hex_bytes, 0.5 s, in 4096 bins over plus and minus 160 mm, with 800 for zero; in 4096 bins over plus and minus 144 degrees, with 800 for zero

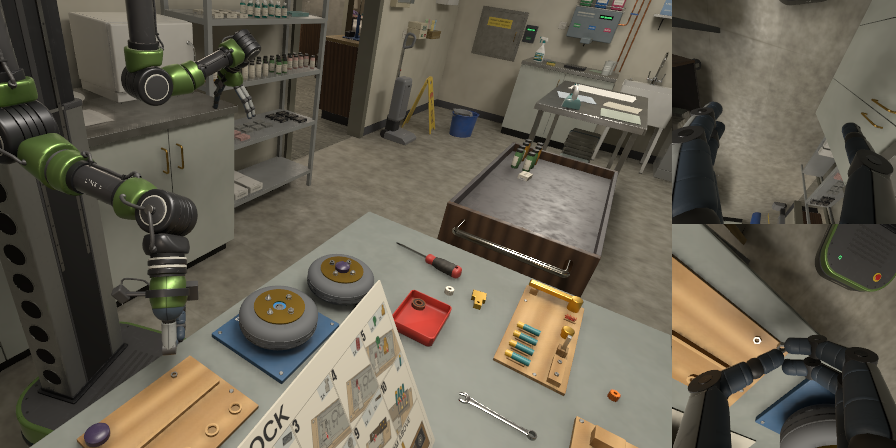R -218 598 552, 0 100 0, -24 0 97, 0, tips 0 -9 129, 12 9 131, -12 4 129. L -307 454 1499, 6 99 12, -92 1 40, 126, tips 0 75 145, 12 -74 147, -12 -74 147. Base. Camera 648, 6 50 86, 99 -12 0

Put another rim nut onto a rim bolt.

8008008008017FE800FEE8008008008008008008008008008008008008038008000008008008008008008008008008007F2800800
